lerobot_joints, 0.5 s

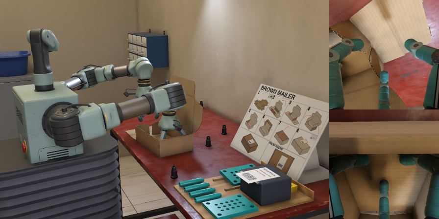R joints 98 1 -106 73 -106 92 73, 527 51 7, 0 0 -100, -86 51 0, 55, tips 0 -35 136, 32 18 137, -31 18 137. L joints 94 47 -83 91 -126 120 93, 528 280 91, 0 -7 -100, 1 100 -7, 76, tips 0 47 147, 40 -23 147, -40 -23 147. Torso joints 182. Base. Camera -209 -1326 604, 44 86 -26, 88 -47 -3
{"right_j1.pos": 97.7, "right_j2.pos": 1.4, "right_j3.pos": -105.5, "right_j4.pos": 73.5, "right_j5.pos": -105.6, "right_j6.pos": 92.4, "right_j7.pos": 72.9, "right_grip.pos": 39, "right_thumb_x.pos": 0.0, "right_thumb_y.pos": -35.4, "right_thumb_z.pos": 136.4, "right_index_x.pos": 31.6, "right_index_y.pos": 17.7, "right_index_z.pos": 136.8, "right_middle_x.pos": -30.9, "right_middle_y.pos": 17.8, "right_middle_z.pos": 136.9, "left_j1.pos": 93.7, "left_j2.pos": 47.2, "left_j3.pos": -82.7, "left_j4.pos": 91.1, "left_j5.pos": -125.7, "left_j6.pos": 120.1, "left_j7.pos": 92.9, "left_grip.pos": 54, "left_thumb_x.pos": 0.0, "left_thumb_y.pos": 46.5, "left_thumb_z.pos": 146.6, "left_index_x.pos": 40.0, "left_index_y.pos": -23.2, "left_index_z.pos": 146.9, "left_middle_x.pos": -39.8, "left_middle_y.pos": -22.9, "left_middle_z.pos": 146.6, "t1.pos": 181.7, "forward.pos": 0.0, "left.pos": 0.0, "turn_left.pos": 0.0}

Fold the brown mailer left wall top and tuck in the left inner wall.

{"right_j1.pos": 96.2, "right_j2.pos": 1.2, "right_j3.pos": -106.3, "right_j4.pos": 73.5, "right_j5.pos": -106.5, "right_j6.pos": 91.2, "right_j7.pos": 73.7, "right_grip.pos": 42, "right_thumb_x.pos": 0.0, "right_thumb_y.pos": -34.9, "right_thumb_z.pos": 137.1, "right_index_x.pos": 31.6, "right_index_y.pos": 20.6, "right_index_z.pos": 140.8, "right_middle_x.pos": -34.9, "right_middle_y.pos": 18.8, "right_middle_z.pos": 140.0, "left_j1.pos": 91.9, "left_j2.pos": 51.3, "left_j3.pos": -82.0, "left_j4.pos": 88.4, "left_j5.pos": -124.0, "left_j6.pos": 117.1, "left_j7.pos": 87.7, "left_grip.pos": 39, "left_thumb_x.pos": 0.0, "left_thumb_y.pos": 38.9, "left_thumb_z.pos": 142.4, "left_index_x.pos": 33.4, "left_index_y.pos": -19.1, "left_index_z.pos": 142.2, "left_middle_x.pos": -34.1, "left_middle_y.pos": -19.8, "left_middle_z.pos": 142.1, "t1.pos": 181.2, "forward.pos": 0.0, "left.pos": 0.0, "turn_left.pos": 0.0}
